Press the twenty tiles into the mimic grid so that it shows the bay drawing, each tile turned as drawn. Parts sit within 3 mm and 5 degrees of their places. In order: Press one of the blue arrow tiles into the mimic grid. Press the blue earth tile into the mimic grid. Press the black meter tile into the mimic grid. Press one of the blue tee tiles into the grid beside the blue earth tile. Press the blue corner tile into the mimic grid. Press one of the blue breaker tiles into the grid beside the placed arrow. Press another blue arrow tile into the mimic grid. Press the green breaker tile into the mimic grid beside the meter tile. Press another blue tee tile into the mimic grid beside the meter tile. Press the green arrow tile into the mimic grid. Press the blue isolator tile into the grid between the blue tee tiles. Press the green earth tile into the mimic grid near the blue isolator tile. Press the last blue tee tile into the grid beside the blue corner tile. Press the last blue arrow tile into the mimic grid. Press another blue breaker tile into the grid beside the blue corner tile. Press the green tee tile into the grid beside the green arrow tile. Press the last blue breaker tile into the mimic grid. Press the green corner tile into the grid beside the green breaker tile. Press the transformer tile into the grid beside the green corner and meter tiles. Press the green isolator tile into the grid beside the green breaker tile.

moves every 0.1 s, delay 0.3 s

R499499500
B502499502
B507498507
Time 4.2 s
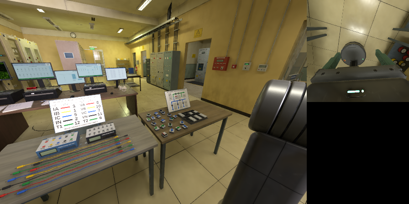C522 R634616330500600500576501435110e560521289 E540522

B513497515
B520495523
B527493530
R501501500 B534491537
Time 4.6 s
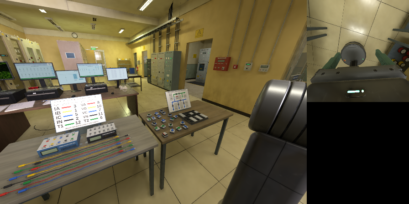C522 R634616330500600501576501435110e559521288 E540522

B540490544
B546489550
B551488555
B555487561
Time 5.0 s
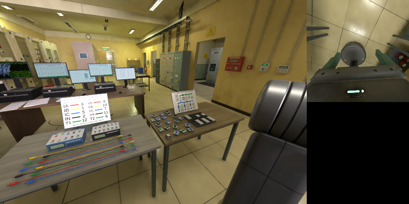C522 R634616330500600501576501435110e558521287 E540522

B560487566
B564486570
B567485573
B569485576
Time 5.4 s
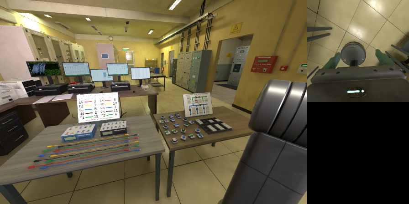C522 R634616330500600501576501435110e558521286 E540522

B571485578
B572485579
B573485580
B573485580
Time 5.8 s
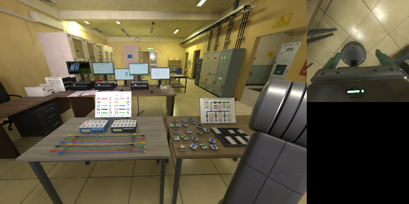C522 R634617330499600501576501435110e557521286 E540522

B572485579
B570485577
B567485574
B564486571
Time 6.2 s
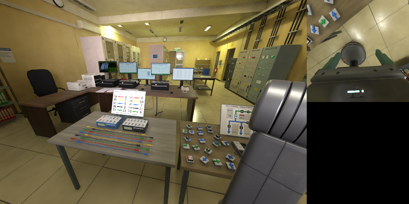C522 R634617330499600500576501435110e557521286 E540522

B561486567
B557487563
B553488558
B548489552
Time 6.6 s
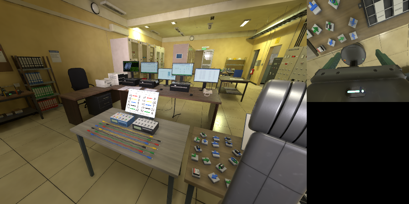C522 R634617330499600500576501435110e559522289 E540522

B542490546
B535491539
B529492533
B523494526
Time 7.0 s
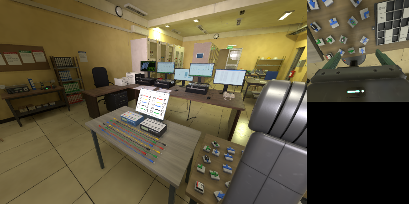C522 R634617330499600500576501435110e558521287 E540522

B516496518
B509498510
hold
hold
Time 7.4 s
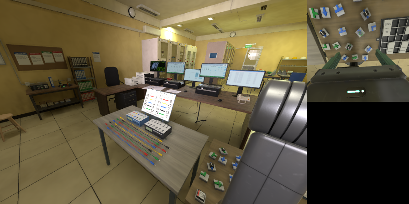C522 R634617330499600500576501435110e559521288 E540522

hold
hold
hold
E487505
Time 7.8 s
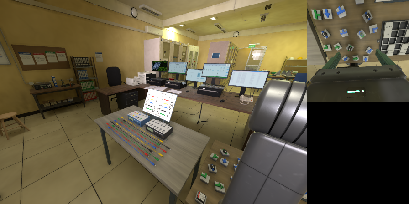C522 R634616330500600500576501435110e560521289 E540522

E462515
E428528
E395540
E371549
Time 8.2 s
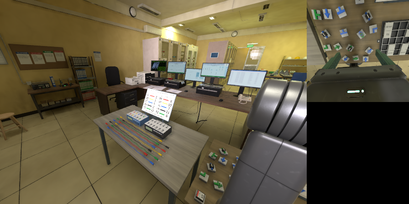C522 R632616333499600500578501437110e558521290 E539522

E361553
E365552
E383545
E413533
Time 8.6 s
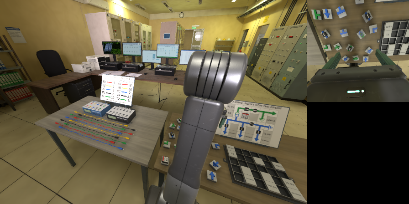C532 R574613379499600500597501476110e526517309 E514532

hold
hold
hold
hold
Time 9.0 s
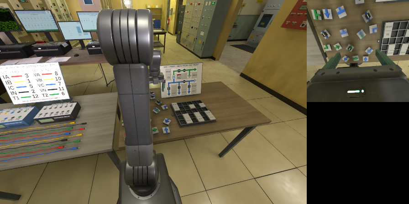C543 R496609396499600500597501524110e486513312 E487542

hold
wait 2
R499501497500501500460
R498505493500503500460
R494515483500509500460
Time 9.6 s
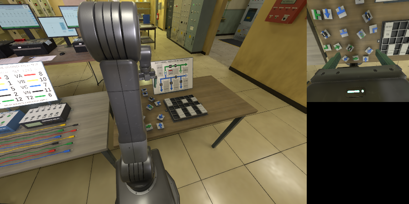C544 R488608396499600500596501528110e482513311 E484543

R490525473500515500460
R486535462500521500460
R484541455501525500460
R482545451501526500475
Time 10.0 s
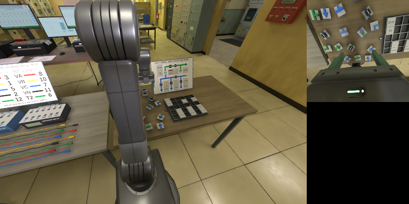C544 R486613391499600500598501519076e482513309 E484543

R482546451500527500500
R482547453500527500500
R483547455500525500500
R487542463500520501500
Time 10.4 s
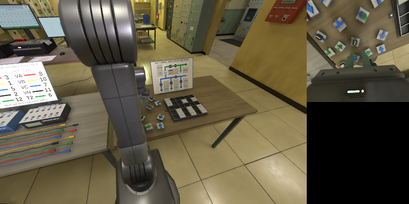C543 R481628375500600501599500488023e481511303 E484543

R491535473500515501500
R495523485500509501500
R497513493500504500500
R499505498
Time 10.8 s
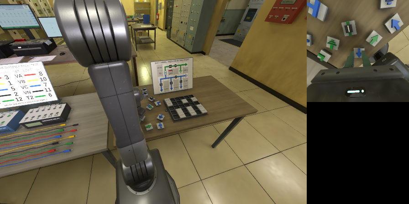C543 R474650356500600500588500452023e477512306 E484543

hold
hold
R502505500
R502510500499500501500
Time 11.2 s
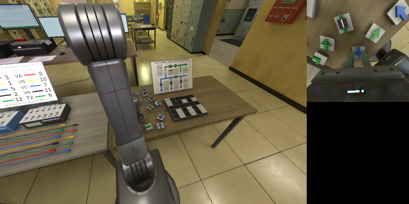C544 R473655353500600500585500447023e473514311 E484543

R502514501
R501514501
R501511499
R500507499500500500477
hold
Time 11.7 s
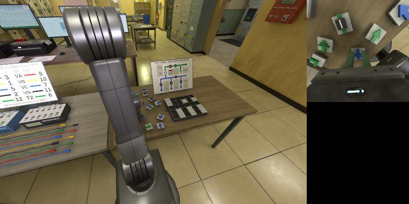C543 R473659353499600500584500446023e472515316 E484543

hold
hold
hold
hold
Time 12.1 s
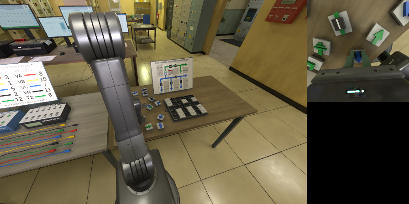C544 R473662353499600499584500446019e470517320 E484543

R500499500
R501492500
R501484500
R506474501501499500500
R513469503501498500500
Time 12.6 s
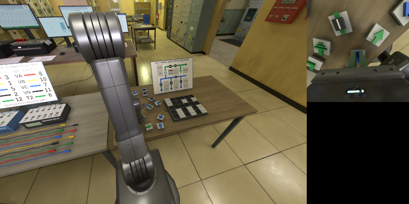C544 R473662353499600499584500446009e470517320 E484543

R527471508500495500500
R541478514499492500500
R554489519499489499500
R562497522500487499500
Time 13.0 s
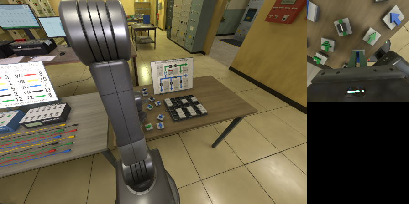C543 R477651354499600500586501449009e476513309 E484543

R565501523500487499500
R566501522500487499500
R567501522500486498500
R567500522500486498500
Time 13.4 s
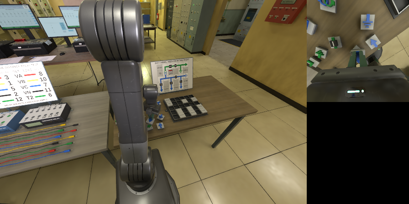C544 R500646363498600500593502464009e484513309 E484543

R566501523500487499500
R566501523500487499500
R566501522500486499500
R566500522500486499500
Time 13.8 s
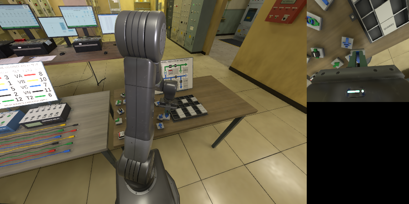C544 R524646371499600500598501480009e495516321 E484543

R566501522501487499500
R565502523501487499500
R563503522500487499500
R560505520500487500500
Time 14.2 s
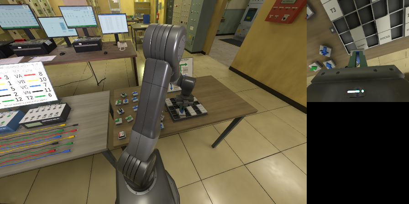C544 R556646382499600499600501502009e509523331 E484543

R548508516500490500500
R535510512500493499500
R519509507501496499500
R508507502
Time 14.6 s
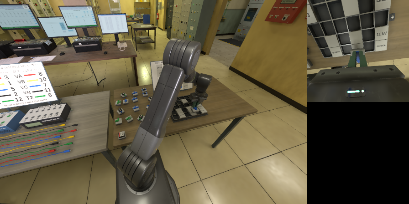C544 R582648391499600500598501521009e524534340 E484543

hold
hold
hold
hold
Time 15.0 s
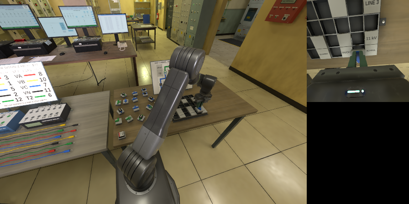C544 R589652394499600500597501526009e531541344 E484543

hold
hold
R498499499
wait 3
R500498500
R501499501
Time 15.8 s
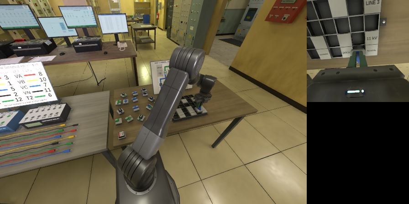C544 R589652394499600500597501525009e531541344 E484543

R502503502500499499500
R502507502
R500511501
R500512499
R500513499
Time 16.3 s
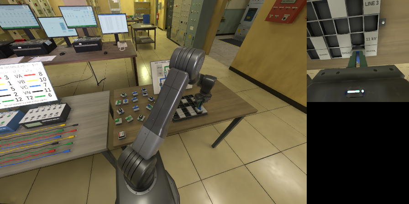C544 R589652395500600500597500526009e531541345 E484543

R500513499
R499511499
R499507499500500500510
R499503499500500500508
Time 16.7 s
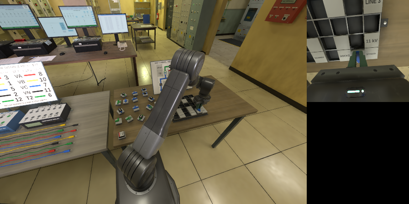C544 R590657395500600500596500526009e532544347 E484543

hold
hold
hold
hold
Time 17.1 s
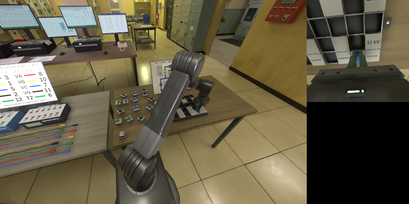C544 R590661395500600500596500526009e533545348 E484543

hold
hold
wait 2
R500493499
R499486499
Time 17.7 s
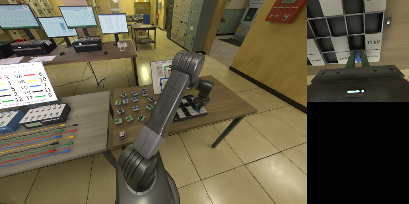C544 R590661395500600500596500526017e533546348 E484543

R495477499500501500500
R489474498500503500506
R475478495500507500500
R461486492500511500500
R447493489500515500500
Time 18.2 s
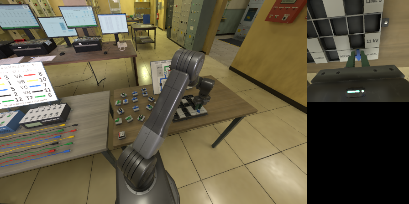C544 R589656395500600500597500526017e531543346 E484543

R438497487500518500500
R433498487500519500500
R432499487500519500500
R433499486500519500500
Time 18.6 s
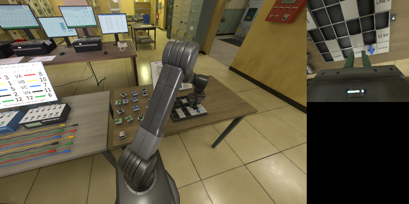C544 R577650393500600500599500514023e521534341 E484543

R433500486500519501500
R435502487500519501500
R439505488500518501500
R450508490500514501500
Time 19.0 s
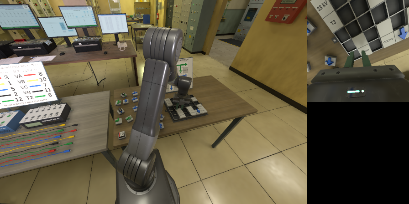C544 R546650387501600500598499483023e506525335 E484543

R463510493500510501500
R479509496500506500500
R491506498
R497503499
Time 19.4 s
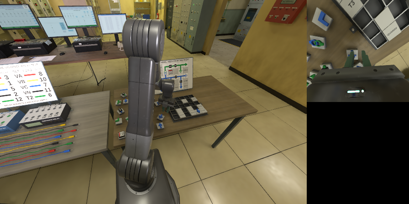C544 R521652382500600500591500458023e494521331 E484543

R499501499500500501500
hold
hold
hold
